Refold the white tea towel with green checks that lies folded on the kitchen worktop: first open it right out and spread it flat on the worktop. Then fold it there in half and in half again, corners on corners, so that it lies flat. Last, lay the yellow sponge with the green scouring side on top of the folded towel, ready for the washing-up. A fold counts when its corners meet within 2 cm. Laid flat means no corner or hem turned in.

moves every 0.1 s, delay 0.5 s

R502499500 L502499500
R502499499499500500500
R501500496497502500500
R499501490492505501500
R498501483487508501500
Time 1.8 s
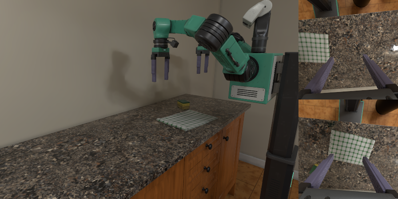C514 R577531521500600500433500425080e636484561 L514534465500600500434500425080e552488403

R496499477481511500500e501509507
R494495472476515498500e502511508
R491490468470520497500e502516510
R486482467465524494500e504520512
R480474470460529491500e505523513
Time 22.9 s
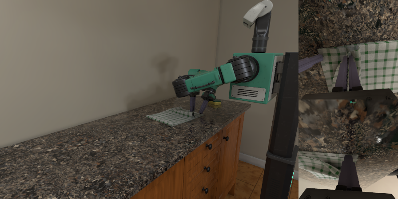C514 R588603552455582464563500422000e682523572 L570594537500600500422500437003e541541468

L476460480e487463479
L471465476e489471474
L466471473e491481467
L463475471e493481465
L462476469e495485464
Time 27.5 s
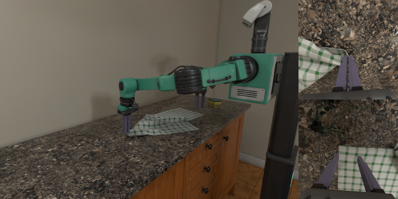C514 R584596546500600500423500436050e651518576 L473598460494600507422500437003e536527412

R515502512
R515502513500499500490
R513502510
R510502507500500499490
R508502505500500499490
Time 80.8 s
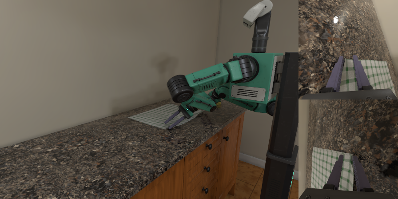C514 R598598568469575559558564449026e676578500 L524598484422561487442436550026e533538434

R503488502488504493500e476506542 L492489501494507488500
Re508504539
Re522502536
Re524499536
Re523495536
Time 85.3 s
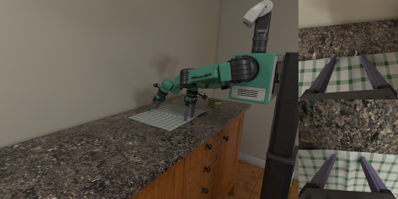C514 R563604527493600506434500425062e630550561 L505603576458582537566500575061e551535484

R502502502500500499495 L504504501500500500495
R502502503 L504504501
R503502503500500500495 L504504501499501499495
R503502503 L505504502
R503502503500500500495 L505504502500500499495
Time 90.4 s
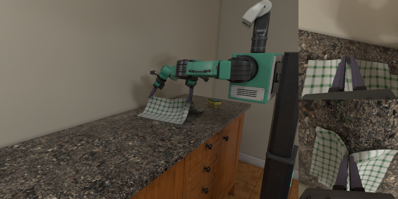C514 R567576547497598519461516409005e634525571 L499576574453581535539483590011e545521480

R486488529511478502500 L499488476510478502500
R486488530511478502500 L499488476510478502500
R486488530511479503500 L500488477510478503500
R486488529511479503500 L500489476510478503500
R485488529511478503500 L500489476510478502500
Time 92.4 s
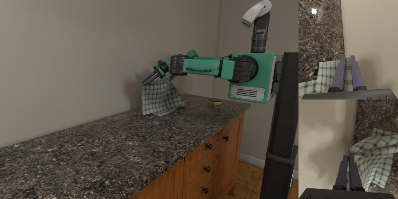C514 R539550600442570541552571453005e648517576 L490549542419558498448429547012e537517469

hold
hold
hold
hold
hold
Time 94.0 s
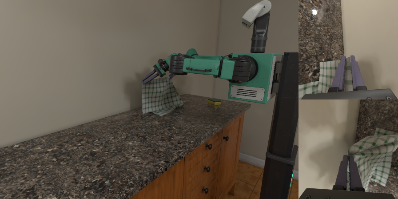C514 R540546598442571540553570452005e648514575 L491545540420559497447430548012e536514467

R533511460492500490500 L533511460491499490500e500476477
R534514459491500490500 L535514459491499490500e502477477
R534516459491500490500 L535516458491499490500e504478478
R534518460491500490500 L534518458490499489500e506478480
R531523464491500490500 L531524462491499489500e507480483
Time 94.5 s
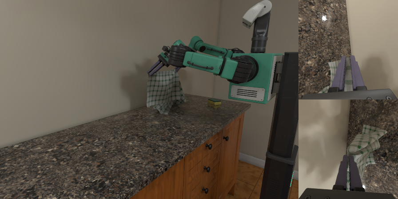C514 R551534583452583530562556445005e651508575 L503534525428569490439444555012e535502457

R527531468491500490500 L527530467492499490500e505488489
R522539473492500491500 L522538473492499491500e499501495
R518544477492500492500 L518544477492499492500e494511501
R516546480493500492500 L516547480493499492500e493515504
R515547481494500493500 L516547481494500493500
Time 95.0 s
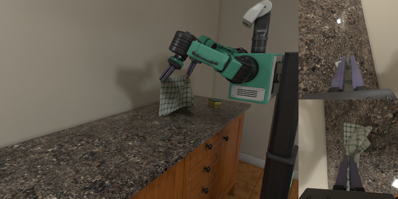C514 R569542562467593517570536438005e656508575 L520543504440577478431464563012e537491445

R513547483495500495500 L514547483496500495500
R511547485496500497500 L511547485498500496500
R509547488498500498500 L508547488
R506544491e497515499 L506544491
R503533493 L504533494
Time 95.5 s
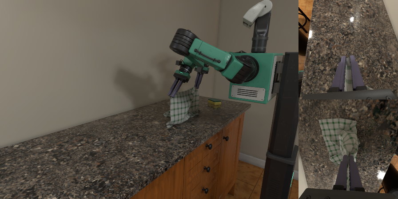C514 R579565550482598505574517435005e658516576 L531565492453581466426484565012e535495445

R502521495500500501518 L503521496500500500511
R502510497 L502510497
R502502499500500500540 L501502499501500500533
R501498499 L501498499
R500496500500500500508 L500496499500500500503
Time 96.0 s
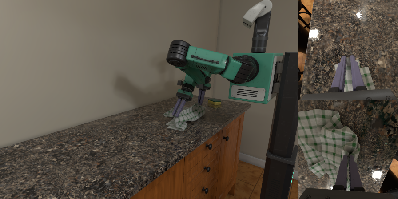C514 R583589544487599500575510434005e658524576 L535589485456582463425490566012e532506449

R500491502 L498491499
R501483504 L496483500
R500471508501499500500 L493471500e502484487
R498463513501498500500 L489463502501501500500e503481483
R495466520503492499500 L488466510503501499500e503486487
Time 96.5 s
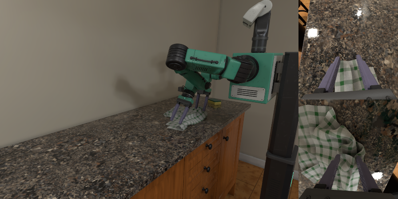C514 R584593543487599500575510434048e658525576 L536593485456582464425489566048e531507449

R490475526506486499503 L489476519505501498503e502492495
R484488533509479499500 L490489529508501497500e501497503
R480499538510474499500 L490499537510502496500e500501508
R480504540511471498500 L491504540511503495500
R479504539512470498500 L492504540511503495500
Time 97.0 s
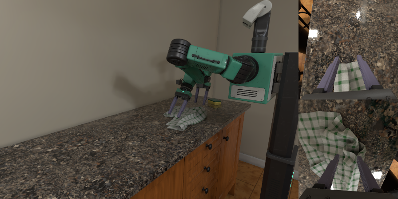C514 R583580548486599501576511436048e660520576 L532580486456583465426489566048e533500443

R479503538513470499500 L493504540512503496500
R479503538512471499500 L493504540512502496500
R479503539512471499500e489500499 L493504540512502496500
R478504539512470500500e491498499 L492504541512503496500
R478504539512470500500 L492504542512503495500
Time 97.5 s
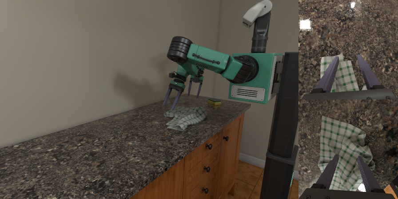C514 R573577567487598511596516478051e654518576 L526577504462591480427484566051e533501446

R478503538512470499500 L493504541512503495500
R478503537512471499500 L493503538512502496500e502508513
R480502533511474500500 L494502535511502496500e503506514
R485502525509480500500 L495501527509502497500
R491501516506487500500 L497501518506501499500
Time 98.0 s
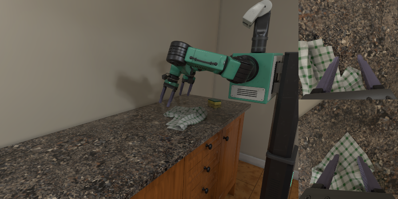C514 R561579587479595522593512534051e648518576 L521579525469595501428476565051e533505453

R496500507504493501500 L500501508503501500500
hold
L501499498501500500500
R500499499500500500500
R500500499
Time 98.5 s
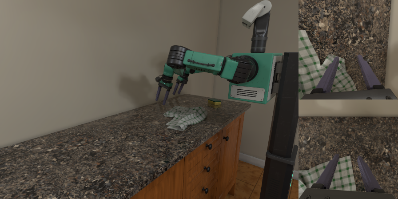C514 R551580605470591527569501572051e643520575 L517581544477595518429470563051e534508459

hold
R501500499500500500497 L501500499500501500497
R501502497500499500500 L503502499498505500500
R501506495500498500500 L506506498496509501500
R500511493500496500500 L511511497494517502500
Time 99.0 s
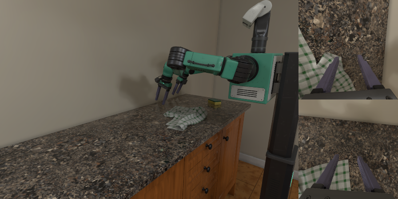C514 R550580606468591528566500575051e643520575 L517581545477595520429469563051e534509459

R500516491500494500500 L514516497491524502500
R500520490500493500500 L516519497489528503500
R500520490500492500500 L516520496489529503500
R501521489500492500500 L516520496489530503500e505505512
R501520488500492501500 L516519495489530503500e506505515
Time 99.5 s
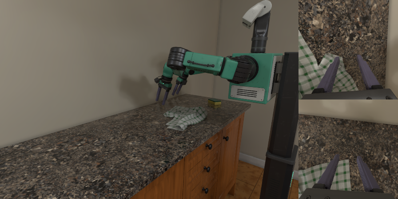C514 R550582605468591527565500576048e643521575 L519583545478596519436471571048e534510460

R500520489500493501500 L516519496489528503500e507506515
R500519491500494500500 L514519496490525503500e507508515
R500518493500495500500 L509517497493518502500
R500515495 L505515498496511501500
R500511497500499500500 L503511498499505500497
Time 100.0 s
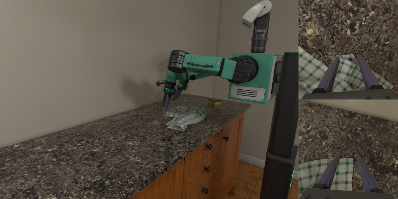C514 R550593600465591523554500584048e644526575 L527594543481598510483487598048e536513466

R500506498 L501506498
R501503498500500500497
R501503499500500500490 L501504498499500500490
L500504498499500500490
R501503500500500499497
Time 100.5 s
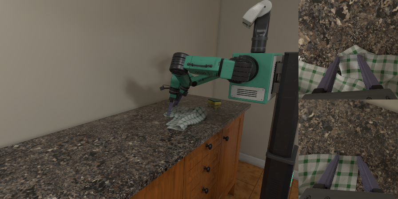C514 R550603597462591519546500589048e644529574 L532603543479598503517500599048e538516471

hold
R501503500500500499490 L500504498498499500490
L500504498498499500490
R502503500500501499490 L499504497499499500490
L499504497499500499490
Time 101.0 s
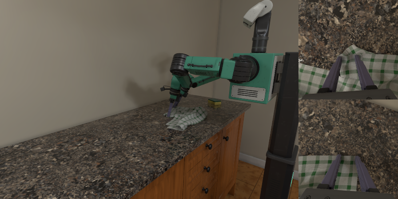C514 R550603596461590519546500589037e644529574 L532603543479598505518499598036e538517471

R501503500500500499491 L499504498499500499492
L499504498499499500500
R501503500499500499495 L500504498499499500495
L500504498499499500495
hold
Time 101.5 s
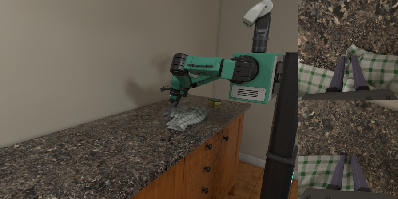C514 R550603596462590520546500589017e643529574 L532603543479598505518499598017e538517471

hold
R501500500 L501501498500500499500
R501484500 L500485498
R501468500e503484503 L500470498
R501472499 L500474499
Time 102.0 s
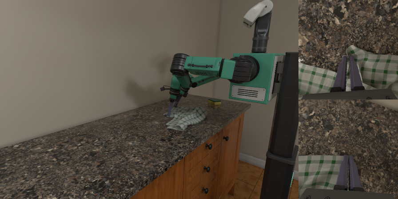C514 R550603596462590519545500589002e643529574 L532603543479598504517500598007e538517472

R502487498 L502488498
hold
hold
hold
hold
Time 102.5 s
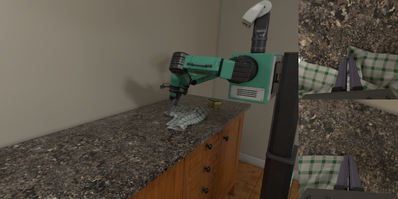C514 R549596597462591519545500589002e645525575 L532596543480598504518500598004e537513469

hold
hold
R500498499
R500499499
hold
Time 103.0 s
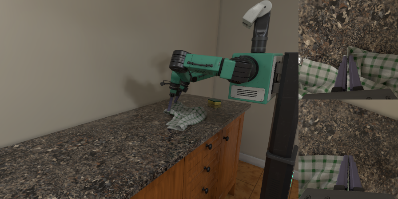C514 R550594597463591519545500589002e645525575 L532595543480598504518500598004e538512469

hold
hold
hold
R499491498501501501500 L497491498500501502500
R496482496502501503500 L492482499501503503500e500489497
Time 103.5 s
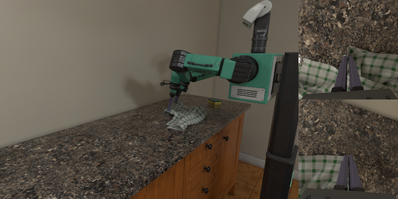C514 R549594596463591519545500589002e645525575 L532595542480598504517500598004e538512469

R493469494503502504500 L486469499502506506500
R490458492503503506500 L480458498503509508500
R488451491503503506500 L477451498503510509500
R487449491504503507500 L475449498503511510500
R484451490505504507500 L472452497503511510500e499481481
R480455488505505507500 L467455496504510511500
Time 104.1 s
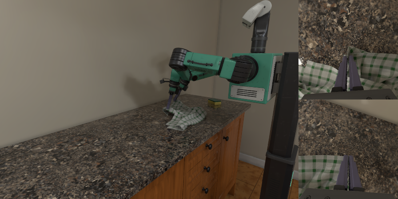C514 R548587596460589522547500588002e646523575 L529588543475597506522500598004e537508467

R474460485505504508500 L462460493506509511500
R469463484506505508500 L457464491507509511500
R467465483507505508500e473489490 L454466489507509511500
R466466482507505509500e470488487 L454466489507509511500
R467467482506505509500 L455466489507509511500
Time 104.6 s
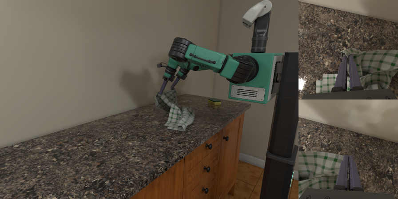C514 R540562591451581531553500585002e644516575 L514562542460590518541500591004e536498456

R469466483506505509500 L456466490507509511500
R470467484506505508500 L457467491507508511500
R473470485506504507500 L461470492506508510500
R479477488505503506500 L471477493505506508500e500500491
R487484493503502505500 L482484495503504505500
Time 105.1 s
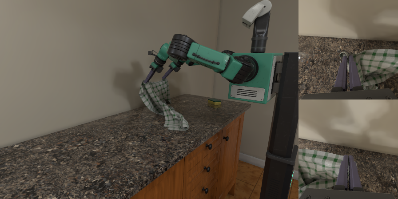C514 R522544582443569544561499579002e629510569 L490544536448577537556498583004e533498440

R496492498 L493491498502502503500
R501497501 L500497501
hold
hold
hold
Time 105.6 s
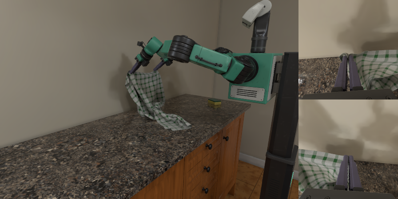C514 R508530574439558554566500575002e617506560 L471530532443565550566500575004e533499433

L501499499
R503499499
hold
hold
hold
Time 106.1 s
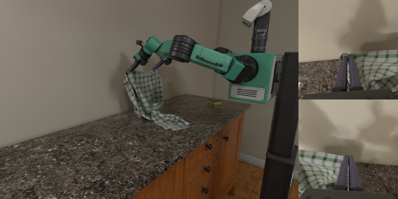C514 R508530575439558554566500575002e617506559 L471530532443564551566500575004e533499432

hold
hold
hold
hold
hold
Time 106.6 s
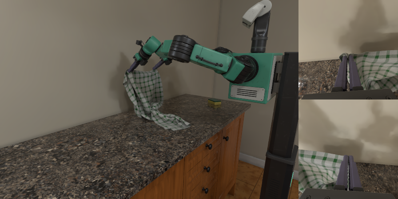C514 R508530575439558554566500575002e617506560 L471530532443564551566500575004e533499433

hold
hold
hold
hold
hold
